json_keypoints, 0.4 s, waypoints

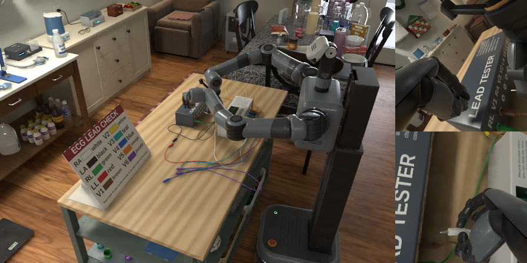R 597 -193 60, 32 40 -86, -51 -69 -52, 0, tips 14 35 108, 25 54 110, 6 45 63, -14 43 56. L 694 -146 124, 15 -25 -96, -52 80 -29, 0, tips 16 -41 122, 24 -52 125, 6 -51 125, -13 -52 121. Base. Camera 217 1480 1129, 21 -79 -57, -97 -26 0
{"right": {"points": [558.5, -241.5, 162.6, 602.1, -186.1, 65.0, 591.9, -199.9, 54.7], "thumb": [14.4, 34.7, 108.0], "index": [24.5, 53.9, 110.2], "middle": [5.6, 44.8, 63.1], "ring": [-13.6, 43.4, 55.9]}, "left": {"points": [675.9, -116.1, 239.2, 688.9, -138.0, 121.5, 699.3, -154.1, 127.4], "thumb": [16.0, -41.4, 122.1], "index": [23.9, -51.9, 125.0], "middle": [5.6, -50.8, 124.8], "ring": [-13.0, -51.6, 121.1]}, "base": [0.0, 0.0, 0.000]}

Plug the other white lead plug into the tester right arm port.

{"right": {"points": [555.5, -241.7, 146.3, 597.1, -185.4, 48.2, 585.5, -198.8, 37.8], "thumb": [18.0, 44.2, 104.5], "index": [23.5, 44.6, 104.6], "middle": [5.6, 43.7, 64.3], "ring": [-13.4, 42.9, 56.1]}, "left": {"points": [675.8, -116.2, 239.1, 688.8, -138.2, 121.4, 699.2, -154.2, 127.3], "thumb": [16.7, -43.2, 122.1], "index": [23.9, -49.9, 124.8], "middle": [5.6, -49.8, 124.3], "ring": [-12.6, -51.7, 121.1]}}
